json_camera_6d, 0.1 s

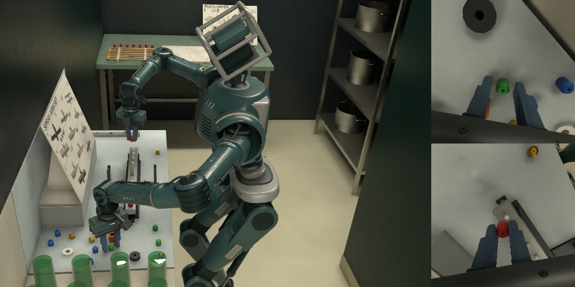R -337 -24 1855, -6 86 51, 97 18 -19, 17. L -330 323 1452, -5 86 50, -79 27 -55, 31. Base. Camera 1043, 6 -86 -50
{"right": {"position": [-0.337, -0.024, 1.855], "rotation": [0.255, -0.478, 0.841, 0.965, 0.179, -0.191], "gripper": 0.017}, "left": {"position": [-0.330, 0.323, 1.452], "rotation": [0.609, 0.422, -0.671, -0.792, 0.271, -0.548], "gripper": 0.031}, "base": [0.000, 0.000, 0.000]}

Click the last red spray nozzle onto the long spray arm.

{"right": {"position": [-0.334, -0.022, 1.853], "rotation": [0.255, -0.477, 0.841, 0.965, 0.175, -0.194], "gripper": 0.000}, "left": {"position": [-0.330, 0.323, 1.452], "rotation": [0.609, 0.422, -0.671, -0.792, 0.271, -0.548], "gripper": 0.031}, "base": [0.000, 0.000, 0.000]}
